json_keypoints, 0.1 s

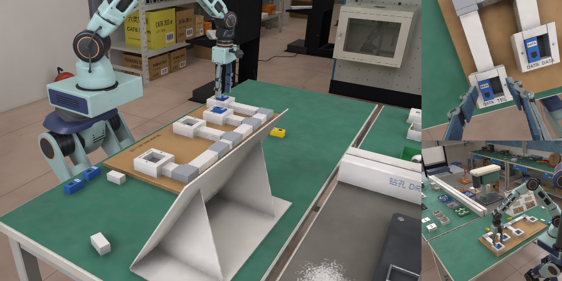R 333 388 90, 0 0 -100, -2 -100 0, 63. Base. Camera 1078 -928 613, -46 76 -45, 85 53 2
{"arm": {"points": [332.4, 388.8, 209.8, 333.7, 429.9, 89.6, 331.9, 346.7, 89.9]}, "base": [0.0, 0.0, 0.000]}

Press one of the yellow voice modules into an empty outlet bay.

{"arm": {"points": [366.8, 340.7, 212.5, 371.2, 381.4, 92.3, 363.1, 298.5, 92.8]}, "base": [-0.1, -0.1, 0.000]}
